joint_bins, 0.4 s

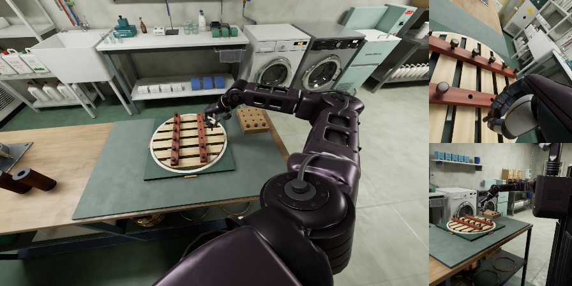R joints 58 80 -66 107 82 -48 1, 473 -321 129, 0 0 -100, 90 43 0, 10, tips 13 27 104, 21 50 105, 5 49 105, -9 35 47, -18 35 43. Torso joints 635. Base. Head -38 52. Camera 110 -50 570, 49 -38 -78, -62 -78 0

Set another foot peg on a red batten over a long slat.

131 108 126 131 116 123 134 0 128 128 128 128 128 128 128 128 128 128 128 128 128 128 128 128 128 128 128 128 128
